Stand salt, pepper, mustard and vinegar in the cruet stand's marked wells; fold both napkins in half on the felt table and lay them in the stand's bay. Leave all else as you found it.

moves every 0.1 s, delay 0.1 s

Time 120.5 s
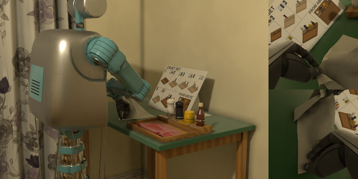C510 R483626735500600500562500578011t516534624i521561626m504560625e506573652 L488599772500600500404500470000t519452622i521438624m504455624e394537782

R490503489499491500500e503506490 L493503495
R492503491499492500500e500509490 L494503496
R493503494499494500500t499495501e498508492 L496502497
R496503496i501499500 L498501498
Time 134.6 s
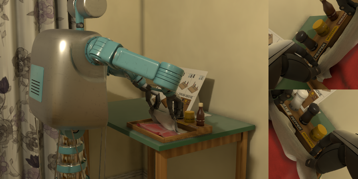C510 R546607657500600500566500575000t517544623i521558624m503549626e531545567 L522606697501600500402501478000t519451622i521437624m504456624e457556754

R471526482 L472526483
R473524483 L473525484
R478520486 L478519487
R485514490 L484513491e497507497
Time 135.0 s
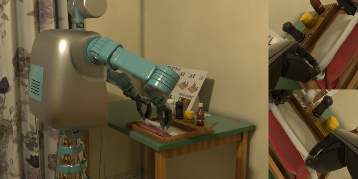C510 R534617650500600500566500575000t517544623i521558624m503549626e526548561 L511617690501600500402500478000t519451622i521437624m504456624e454564751

R493507495 L492507496
R498503498
L500501501
hold
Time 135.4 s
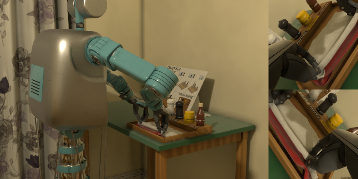C510 R531620648500600500566500575000t517544623i521558624m503549626e525549560 L508619688500600500402500478000t519451622i521437624m504456624e453566751

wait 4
Rt500505497i500497499m501499498 Lt497500499i500503499m500497500
Rt499492501i500504501m501510500 Lt496513502i500499501m500486502
Rt498484501i500508501m501517500 Lt496521503i500497501m500480502
Rt498482502i500508501m500516500 Lt495523503i500496501m500483501
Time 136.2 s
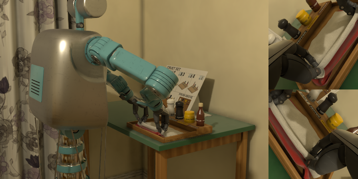C510 R531620648500600500566501575001t517541623i521560624m504555625e525549560 L507620689500600500402500478000t518456622i521436625m504448625e453566751

Rt499488501 Lt498514501m500488500
Rt500495500m500503500 Lt499505500i500499500m500495500
Rt500499500 Lt500501500
hold
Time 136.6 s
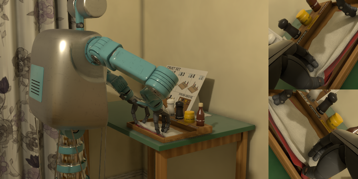C510 R531620648499600500566501575025t515527624i521567625m504567625e525549560 L508619689500600500402500478025t515474624i521433625m504433625e453566751

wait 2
R500490500t500497500i500503500m500503500 L500485500t500502500i500497500m500497500
R500478500t500492500i500508500m500508500 L499469500t500508500i500491500m500491500
R502468502t500487500i500513500m500513500 L496455501t500513500i500486500m500486500
R505462504t500488500i500511500m500512500 L493449502t500512500i500488500m500488500e511478507
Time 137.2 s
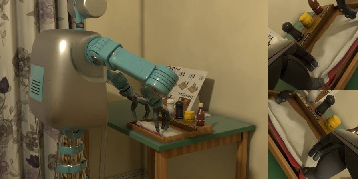C510 R531616648500600500566500575032t515524625i521570625m504570625e525548559 L508613689500600500402500478031t515476624i521430625m504430625e454564751

R510461506m500507500e507482501 L489448502e511476507
R513465507 L487451503e509478505
R512473507 L488461503
R509482506 L491474502
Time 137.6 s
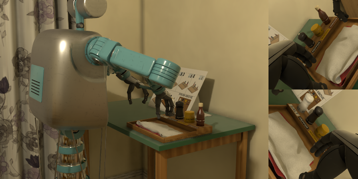C510 R535600650500600500566500575054t515512625i521581625m504582625e527541559 L503591690501600500402501478054t515487624i521418625m504418625e458555754

R506491504 L496487501
L499495500
hold
hold
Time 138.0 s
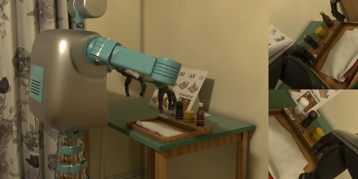C510 R537595652499600500566501575055t515512625i521581625m504582625e528540560 L501584691500600500402500478055t515488624i521418625m504418625e459552755

R506507501500499500500t500504500i500497500m500497500 L500501500
R514515502501498499500t500509500i500492500m500492500
R520522502501498499500t500512500i500488500m500488500
R523526502501497499500t500511500i500489500m500488500
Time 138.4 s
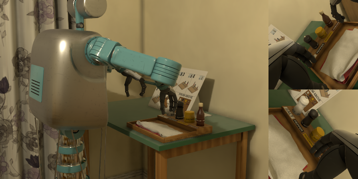C510 R540598652500600500565500576048t515515625i521578625m504578625e528540560 L501584690500600500402500478055t515488624i521418625m504418625e459552755

R523527503501497499500t500503500i500499500m500499500
R522526503501497498500t501508498i500495499m500498499
R516524502t500503500i500497500m500498500
R509522501501499499500t500503499
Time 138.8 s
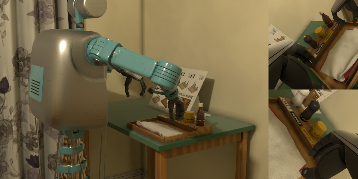C510 R550609653501600501562498579030t515525624i521570625m504570625e529544562 L501584690500600500402500478055t515488624i521418625m504418625e459552755

R504519500t500499500i500500501m500499500
R501516500t500502500i500498500m500499500
R501510500t500508498i500495498m500497499
Rt500499500i500499499m500499500
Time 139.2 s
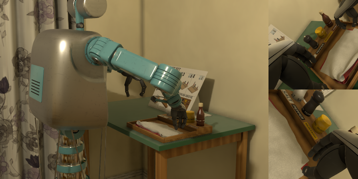C510 R552618654502600502561497579024t515528624i521566626m504567625e529548564 L501584690500600500402500478055t515488624i521418625m504418625e459552755

R500500500t500497501i500502500
hold
R500501500t500496501i500504501m500503500
R502507500501501500500
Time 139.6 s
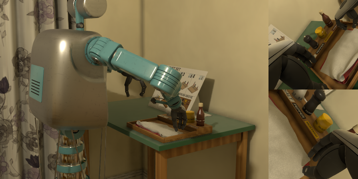C510 R553619654502600502561497579023t515527624i521566625m504566625e529548564 L501584690500600500402500478055t515488624i521418625m504418625e459552755

R504513501
R503513501501501500500
R501509501
R500505500
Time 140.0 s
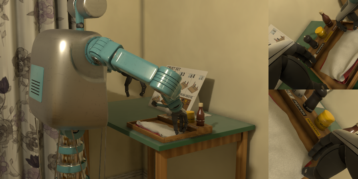C510 R554623654502600503562496579028t515525625i521568625m504569625e528550565 L501584690500600500402500478055t515488624i521418625m504418625e459552755

R500504499
hold
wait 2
R500504499498500501500
R501505500497500502500
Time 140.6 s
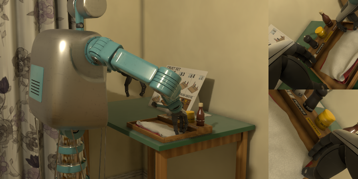C510 R554623654502600504562496578029t515525624i521568625m504569625e528551565 L501584690500600500402500478055t515488624i521418625m504418625e459552755

R501504500497500502500t500499500
hold
hold
hold
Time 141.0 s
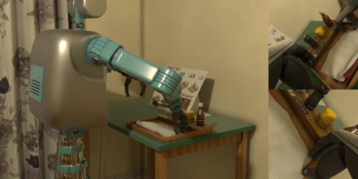C510 R554623654500600500562500579029t515525624i521568625m504569625e529550567 L501584690500600500402500478055t515488624i521418625m504418625e459552755

hold
R501503500500498500500t500505500i500494500m500495500
R502503501500496500500t500511500i500489500m500489500
R503504501500493500500t500504499i500498499m500499500
R503504501499491500500t501510498i500494498m500498499
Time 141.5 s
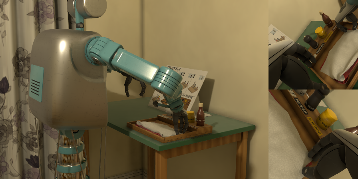C510 R554623655500600500560500580021t515528624i521563626m504564625e530550567 L501584690500600500402500478055t515488624i521418625m504418625e459552755

R503504502500489500500t501516496i500491497m500496499e505493504
R504503502500488500500t501516496i500490498m500494499
R504502502500486500500
R503502502500484501500i500495498m500498499
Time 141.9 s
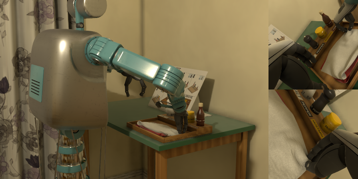C510 R556624656500600500547500588001t516541622i521555623m504559624e531548568 L501584690500600500402500478055t515488624i521418625m504418625e459552755

R502502502500487500500t500508497m500498499
R502502501500491500500i499494498
hold
hold
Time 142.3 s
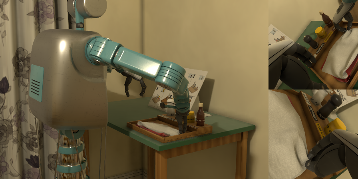C510 R557624656500600500530500595000t516541622i521555623m504556623e533545570 L501584690500600500402500478055t515488624i521418625m504418625e459552755

Rm500499500
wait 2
R500500499t500505498i500496499m500502501
R500498499t500492501i501507501m500511502
R500497500t499478503i501520502m500518503
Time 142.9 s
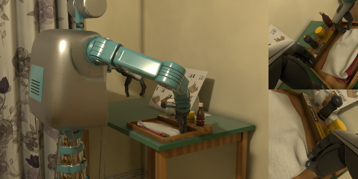C510 R557623656500600500529500596000t516541622i521555624m504557623e533545570 L501584690500600500402500478055t515488624i521418625m504418625e459552755

R500497500t499474502i500523501m500518501
R500496500m500514500
R500493500i500507500
R500488500
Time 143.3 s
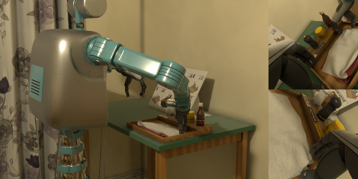C510 R557622656500600500529500596046t515517624i521578625m504577625e533545570 L501584690500600500402500478055t515488624i521418625m504418625e459552755

R499483500
R496481498500503500500
R492481496500507500500
R489478495500511500500
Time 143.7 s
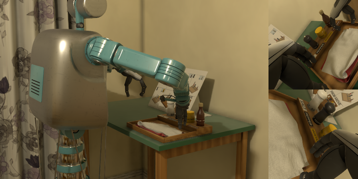C510 R556615656500600500532500595050t515515624i521579626m504579625e533542567 L501584690500600500402500478055t515488624i521418625m504418625e459552755

R487474494500513500500
R486473494500513500500
R487475494500512500500
R490481495500509500500
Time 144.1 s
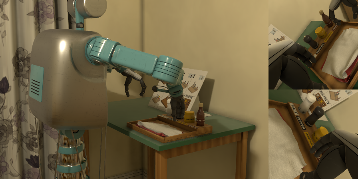C510 R550604653500600500549500587050t515515624i521579626m504579625e530539562 L501584690500600500402500478055t515488624i521418625m504418625e459552755

R493487497500506500500
R497493499
R499498500
hold
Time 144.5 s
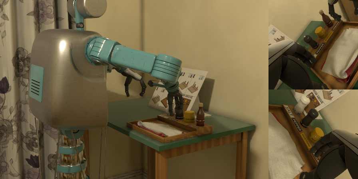C510 R548599652500600500555499583050t515515624i521579626m504579625e529537560 L501584690500600500402500478055t515488624i521418625m504418625e459552755

hold
hold
hold
hold
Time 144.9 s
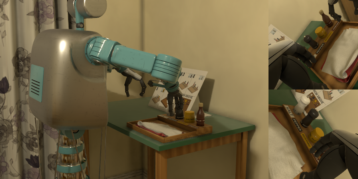C510 R548599652500600500555500583050t515515624i521579626m504579625e529537560 L501584690500600500402500478055t515488624i521418625m504418625e459552755

hold
hold
hold
hold
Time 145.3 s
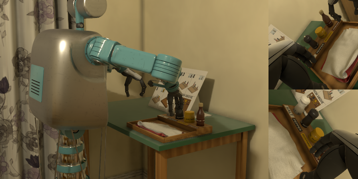C510 R548599652500600500555500583050t515515624i521579626m504579625e529537560 L501584690500600500402500478055t515488624i521418625m504418625e459552755

done
